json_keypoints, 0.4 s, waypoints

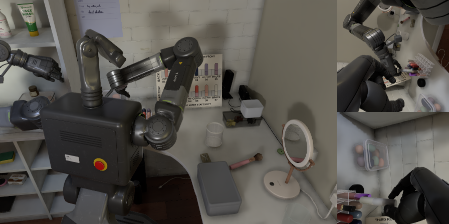R 418 61 208, 52 -29 -80, 53 85 4, 3, tips 15 34 124, 15 60 126, 7 44 69, -10 41 61, -21 40 55. L 239 283 351, 59 -11 -80, 4 99 -10, 20, tips 15 -22 125, 16 -71 126, 6 -43 74, -10 -40 66, -21 -39 59. Base. Camera -565 -414 862, 79 21 -58, 26 -97 -1
{"right": {"points": [355.8, 96.4, 304.2, 412.0, 51.6, 207.4, 424.4, 71.3, 208.3], "thumb": [15.3, 33.8, 124.3], "index": [15.5, 60.2, 125.6], "middle": [6.8, 44.0, 69.0], "ring": [-10.0, 41.5, 61.2], "little": [-21.5, 39.7, 55.2]}, "left": {"points": [168.5, 295.5, 446.9, 240.1, 302.6, 348.9, 238.6, 263.1, 353.0], "thumb": [15.2, -22.3, 124.7], "index": [15.6, -70.8, 125.8], "middle": [6.1, -43.2, 74.0], "ring": [-10.0, -40.2, 66.3], "little": [-21.3, -39.5, 59.3]}, "base": [0.0, 0.0, 0.000]}

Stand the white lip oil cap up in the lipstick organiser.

{"right": {"points": [356.1, 96.2, 240.8, 414.1, 52.5, 144.7, 424.6, 69.6, 145.4], "thumb": [15.9, 38.2, 123.3], "index": [16.4, 55.8, 124.4], "middle": [6.7, 43.7, 69.3], "ring": [-10.1, 41.6, 61.1], "little": [-21.2, 39.7, 55.0]}, "left": {"points": [169.0, 295.4, 446.8, 240.6, 302.7, 348.8, 239.1, 262.9, 352.9], "thumb": [15.3, -22.1, 124.7], "index": [15.5, -70.9, 125.8], "middle": [6.1, -43.1, 74.0], "ring": [-10.1, -40.2, 65.7], "little": [-21.0, -39.4, 59.3]}}
